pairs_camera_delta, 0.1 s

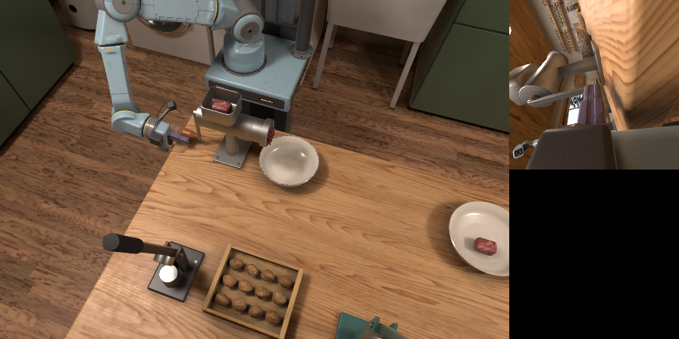R -210 -87 1151, 93 35 -8, -11 49 86, 0. Base. Camera 959, 0 -53 -85

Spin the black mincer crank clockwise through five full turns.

position x=+2 y=-2 z=+5 rotation rx=+0.1 ry=-0.5 rz=-0.2 | base forward=+0 left=+0 turn_left=+0.0
